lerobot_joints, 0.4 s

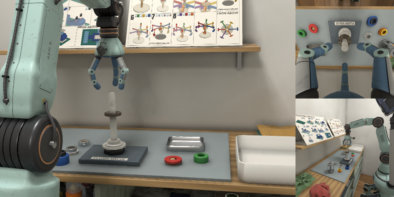R joints 0 4 91 0 74 -66, 438 3 260, 0 0 -100, 41 91 0, 71, tips 0 -44 146, 38 22 146, -38 22 146. Torso joints 171. Base. Camera -663 -463 450, 94 29 -20, 29 -96 -3
{"j1.pos": -0.4, "j2.pos": 4.0, "j3.pos": 90.7, "j4.pos": -0.1, "j5.pos": 74.3, "j6.pos": -65.6, "grip.pos": 50, "thumb_x.pos": 0.0, "thumb_y.pos": -43.7, "thumb_z.pos": 146.4, "index_x.pos": 37.5, "index_y.pos": 21.7, "index_z.pos": 146.3, "middle_x.pos": -37.9, "middle_y.pos": 22.2, "middle_z.pos": 146.2, "t1.pos": 170.8, "forward.pos": 0.0, "left.pos": 0.0, "turn_left.pos": 0.0}

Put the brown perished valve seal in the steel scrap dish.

{"j1.pos": -0.4, "j2.pos": 5.2, "j3.pos": 95.2, "j4.pos": -0.1, "j5.pos": 68.7, "j6.pos": -65.5, "grip.pos": 50, "thumb_x.pos": 0.0, "thumb_y.pos": -43.5, "thumb_z.pos": 146.4, "index_x.pos": 37.7, "index_y.pos": 22.0, "index_z.pos": 146.3, "middle_x.pos": -37.8, "middle_y.pos": 22.3, "middle_z.pos": 146.1, "t1.pos": 170.8, "forward.pos": 0.0, "left.pos": -0.1, "turn_left.pos": 0.0}
